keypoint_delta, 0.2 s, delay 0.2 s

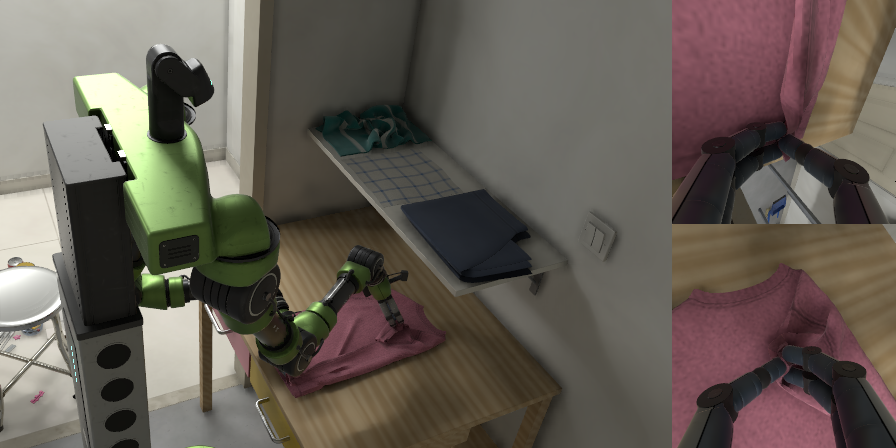R 300 1320 1436, 52 83 -21, 5 -27 -96, 0, tips 0 -6 142, 12 7 145, -12 6 144. L 28 1324 1227, 29 78 -56, 45 -63 -64, 0, tips 0 4 141, 12 -6 144, -12 -7 144. Base. Camera 2104, 6 58 81, 99 -10 0

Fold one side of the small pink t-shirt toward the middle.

R500502499t500512494i500490496m500490495 L495503509501497497501497496t500490496i500510496m500510496 B500500500
